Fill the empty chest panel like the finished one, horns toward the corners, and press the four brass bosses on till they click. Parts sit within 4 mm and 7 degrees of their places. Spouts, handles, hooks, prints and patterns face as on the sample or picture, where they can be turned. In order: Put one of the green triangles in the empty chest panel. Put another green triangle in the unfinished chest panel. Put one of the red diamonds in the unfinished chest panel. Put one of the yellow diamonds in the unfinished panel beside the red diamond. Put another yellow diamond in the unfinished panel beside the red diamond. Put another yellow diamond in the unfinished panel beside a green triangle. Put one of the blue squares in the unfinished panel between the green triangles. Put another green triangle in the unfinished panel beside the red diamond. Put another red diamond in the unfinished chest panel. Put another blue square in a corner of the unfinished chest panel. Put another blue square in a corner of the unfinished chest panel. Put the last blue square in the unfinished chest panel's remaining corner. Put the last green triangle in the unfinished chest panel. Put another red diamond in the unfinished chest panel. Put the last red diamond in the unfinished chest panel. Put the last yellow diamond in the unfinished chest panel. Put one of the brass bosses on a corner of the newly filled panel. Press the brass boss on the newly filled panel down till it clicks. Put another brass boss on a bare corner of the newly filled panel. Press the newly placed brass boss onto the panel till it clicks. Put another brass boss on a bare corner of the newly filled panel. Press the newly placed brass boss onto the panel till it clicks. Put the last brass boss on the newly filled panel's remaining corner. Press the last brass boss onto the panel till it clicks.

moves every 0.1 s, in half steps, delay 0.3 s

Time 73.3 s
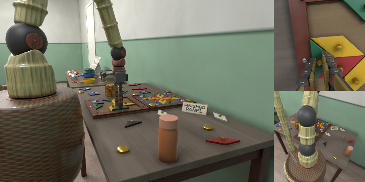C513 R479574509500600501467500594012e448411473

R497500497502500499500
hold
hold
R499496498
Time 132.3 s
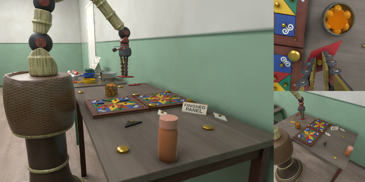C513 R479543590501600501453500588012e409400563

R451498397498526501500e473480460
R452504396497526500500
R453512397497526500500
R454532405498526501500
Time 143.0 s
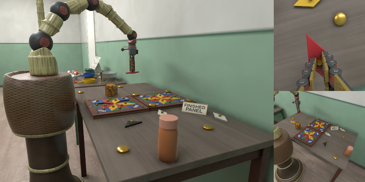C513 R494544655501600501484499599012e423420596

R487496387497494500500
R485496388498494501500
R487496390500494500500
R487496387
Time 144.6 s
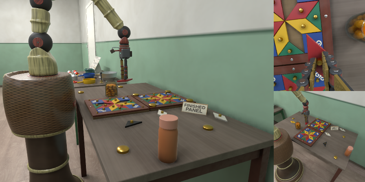C513 R483545563501600501468499595012e411399551

R493586446
R495586467499498498500
R497574484
R498552494
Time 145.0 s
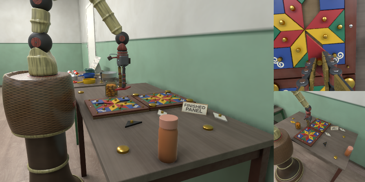C513 R481561546499600501465499594012e419405545

R499532498
R497514500
hold
hold
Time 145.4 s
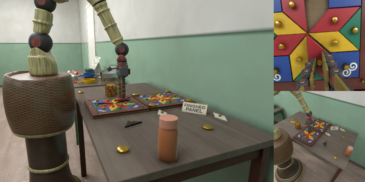C513 R481572545501600500465500594012e426412544

hold
hold
R500498500
R501498502
hold
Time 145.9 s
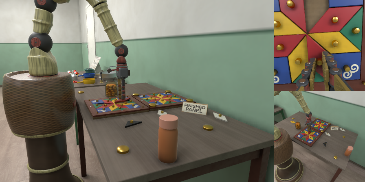C513 R481572545501600500465500594012e426413544

hold
R499498498
hold
hold
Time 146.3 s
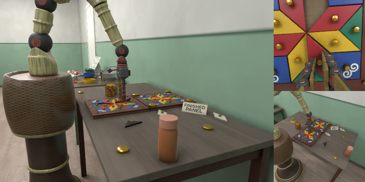C513 R481572545501600500465500594012e426413544

R497500497500498500500
R497504497500496500500
R497508497
R499508498
R499508498
R499508498500500500510
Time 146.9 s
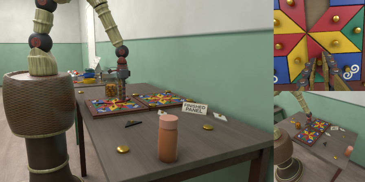C513 R481574545500600500463500593012e427414544

R499504498
R499500498
hold
hold
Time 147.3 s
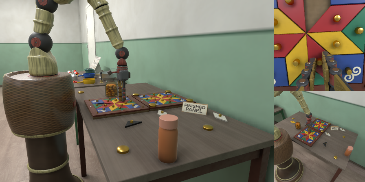C513 R481576545500600500463500593015e429415544

hold
R497496500
R497484500
R497466500502500499514
R498438501
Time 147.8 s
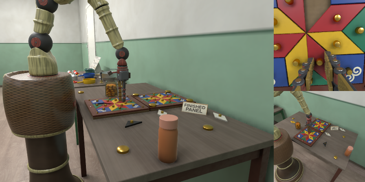C513 R481576545500600500463500593022e429415544

R497416508
R490402525
R484400546
R478416569
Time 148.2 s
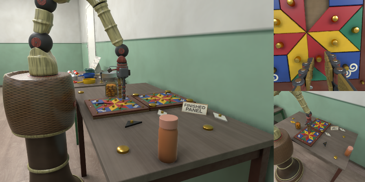C513 R481567546501600500463500593024e421408544

R475438588
R470464600
R468482607
R467492611
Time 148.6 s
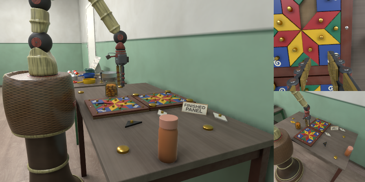C513 R477548559501600500463500593036e409399550

R465496612
R464498611
R465500610
R467500611
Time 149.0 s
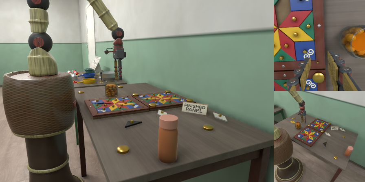C513 R471545583501600500463501593036e405398559

R467498611
R465498610
R467498611
R467502611
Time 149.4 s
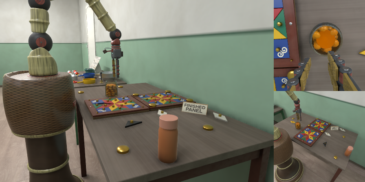C513 R465545606501600500463501593036e403399569

R465508610
R467526605
R469548596
R476574576
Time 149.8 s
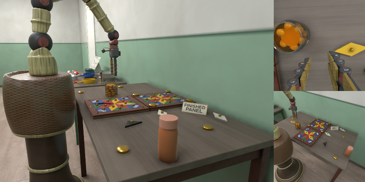C513 R459546626501600500463500593036e403402580

R482590555
R488592532
R492582515
R495560504
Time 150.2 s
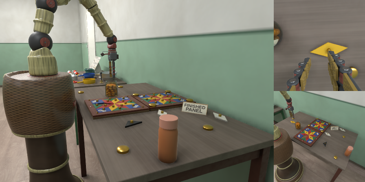C513 R454560646500600500463500593036e407413594

R496540498
R496518498
hold
hold
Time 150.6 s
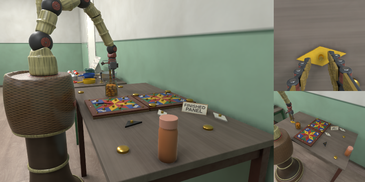C513 R453574649500600500463500593036e411421600

hold
R500498500
R503500503
R501506502
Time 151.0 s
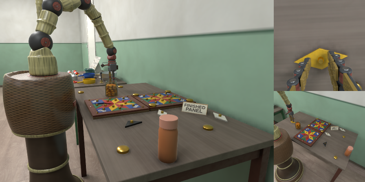C513 R453575649500600501463499593036e411421600

R498512501500500500481
R496514498
R499510498
R499504498
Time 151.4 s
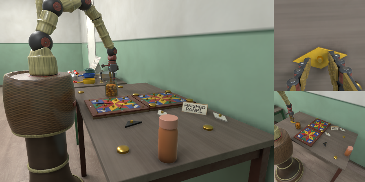C513 R454577650500600501463499593036e412423601

hold
hold
R497496497500500500483
hold
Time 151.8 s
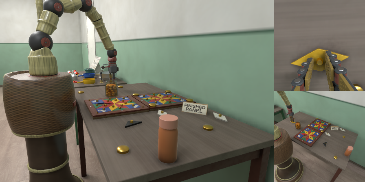C513 R454579650500600501463499593018e412424602

hold
hold
hold
hold
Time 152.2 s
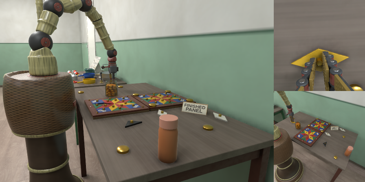C513 R454579650500600501463500593012e412424602

R499490498
R499476498
R499454496
R498430494
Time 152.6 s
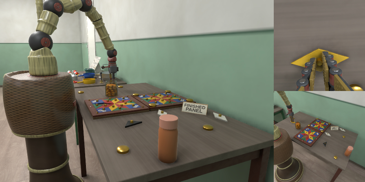C513 R454578650500600501463500593012e412424602

R498410486500496500500
R500396479500494500500
R500398460498490501500
R498406443498484501500
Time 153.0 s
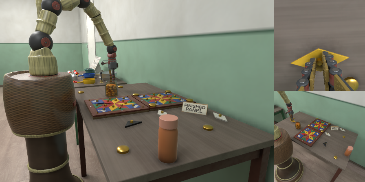C513 R454563648501600501462499592012e408416597

R500424423498480501500
R498444406497476500500
R498468393497472500500
R498484391499470498500
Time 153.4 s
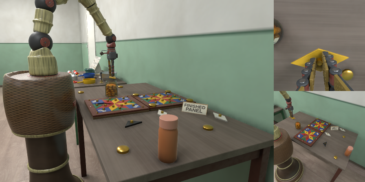C513 R454547638500600501453499588012e401403584

R498494388498470501500
R498498388497470500500
R498500388497470500500
R498498388497468500500
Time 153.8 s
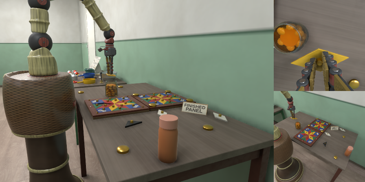C513 R453543616501600501436499577012e396397570

R498496388499468498500
R498498388499470498500
R497498386497470500500
R498498388497470500500
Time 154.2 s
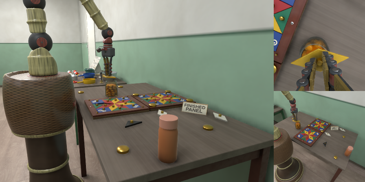C513 R453543590501600502419500558012e393394560

R500498387497470500500
R498500388497470500500
R498502388497470500500
R498508388497470500500
